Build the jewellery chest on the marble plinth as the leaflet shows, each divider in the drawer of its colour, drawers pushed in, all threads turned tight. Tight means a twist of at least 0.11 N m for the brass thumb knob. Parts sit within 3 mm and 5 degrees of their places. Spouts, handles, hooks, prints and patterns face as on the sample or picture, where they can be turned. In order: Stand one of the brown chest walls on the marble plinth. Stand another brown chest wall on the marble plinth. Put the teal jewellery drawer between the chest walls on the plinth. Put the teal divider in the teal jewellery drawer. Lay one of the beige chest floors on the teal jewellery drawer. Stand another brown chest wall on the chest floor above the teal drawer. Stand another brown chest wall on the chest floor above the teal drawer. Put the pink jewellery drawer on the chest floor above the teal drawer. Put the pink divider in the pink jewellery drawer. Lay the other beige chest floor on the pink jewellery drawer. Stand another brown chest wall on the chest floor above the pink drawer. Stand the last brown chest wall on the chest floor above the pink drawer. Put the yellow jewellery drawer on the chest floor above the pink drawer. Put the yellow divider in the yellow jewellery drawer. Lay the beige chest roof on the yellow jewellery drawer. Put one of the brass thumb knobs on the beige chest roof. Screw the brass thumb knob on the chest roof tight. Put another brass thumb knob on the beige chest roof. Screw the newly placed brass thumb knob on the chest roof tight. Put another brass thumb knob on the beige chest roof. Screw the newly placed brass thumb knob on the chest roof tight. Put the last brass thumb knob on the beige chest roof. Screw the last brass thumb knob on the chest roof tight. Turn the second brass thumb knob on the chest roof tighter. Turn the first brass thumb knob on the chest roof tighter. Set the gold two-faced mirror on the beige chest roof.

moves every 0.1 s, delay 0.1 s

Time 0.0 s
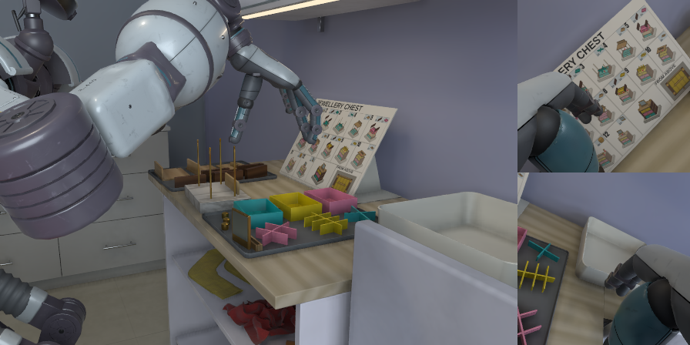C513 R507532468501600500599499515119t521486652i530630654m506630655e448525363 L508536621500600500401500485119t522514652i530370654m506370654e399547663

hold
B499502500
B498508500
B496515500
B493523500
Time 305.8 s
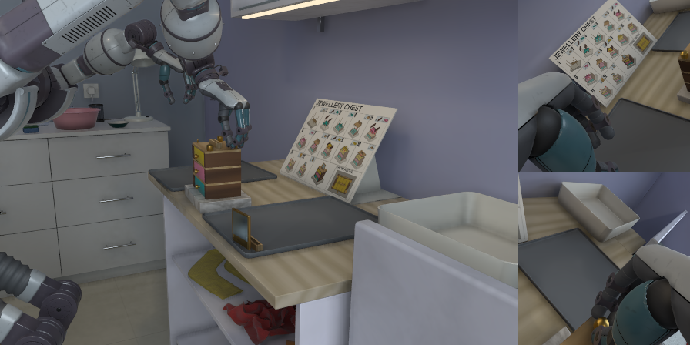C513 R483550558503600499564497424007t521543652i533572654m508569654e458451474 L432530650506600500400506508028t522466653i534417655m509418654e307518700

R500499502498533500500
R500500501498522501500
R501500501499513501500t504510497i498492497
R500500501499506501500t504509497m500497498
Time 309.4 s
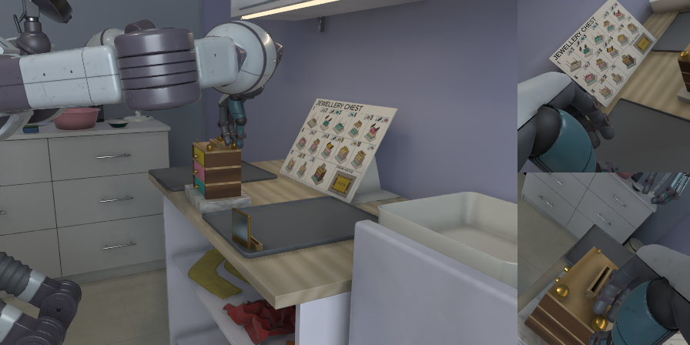C513 R485549557503600506442497582022t521537654i533579655m509579654e463503427 L432529650506600500400506508028t522466653i534417655m509418654e307518700

R501501503499443501500e523507563
R501500503498442501500e519494565
R500499503498441501500e515489565
R499499503498441500500e510477561
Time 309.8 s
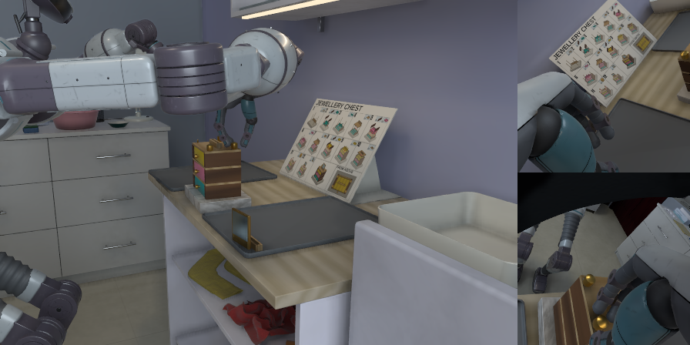C513 R485549558498600507401497516022t521537654i533579655m509579654e471506450 L433530650506600500400506508028t522466653i534417655m509418654e307518700

R499500503498442500500e503456555
R499500503498442499500e497443551
R498500502498444499500e492443543
R498501501498453499500e491455532
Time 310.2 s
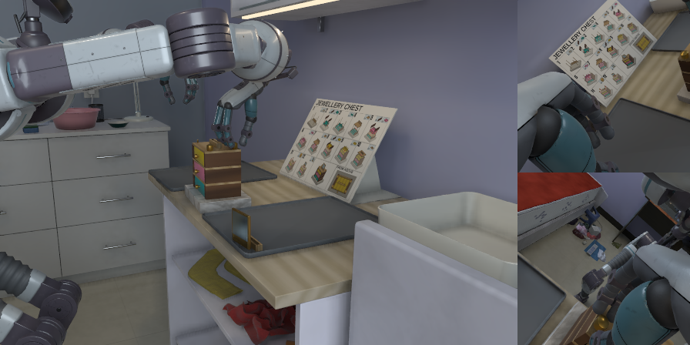C513 R485550559495600503428499431022t521537653i533579655m509579654e472486475 L432529650506600500400506508028t522466653i534417655m509418654e307518700

R498502500498464500500e492468522
R500501500498475500500e494479514
R500502500499484500500
hold
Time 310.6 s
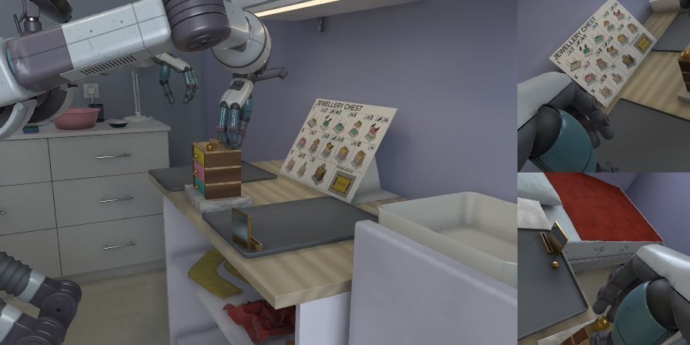C513 R484551559495600499458497409022t521537654i533579655m509579654e470478481 L432530650506600500400506508028t522466653i534417655m509418654e307518700

R500500500500498499500
hold
hold
Rt501503500i500498500m500498500
